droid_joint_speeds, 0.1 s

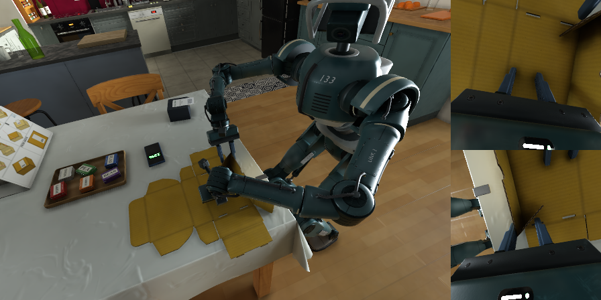R joints 81 29 -84 99 89 -74 -20, 450 -15 809, 1 35 -94, 100 -1 1, 36. L joints 73 35 -74 77 97 -74 -53, 544 109 778, 0 -48 -88, -100 2 -1, 40. Torso joints 254. Base. Camera 625 580 1392, -21 -73 -66, -93 35 -9

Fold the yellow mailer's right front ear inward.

[0.00, 0.01, 0.01, 0.01, 0.01, -0.01, 0.00, 0.68, 0.00, 0.00, 0.00, 0.00, 0.00, 0.00, 0.00, 0.63, 0.000, 0.000, 0.000, 0.00]
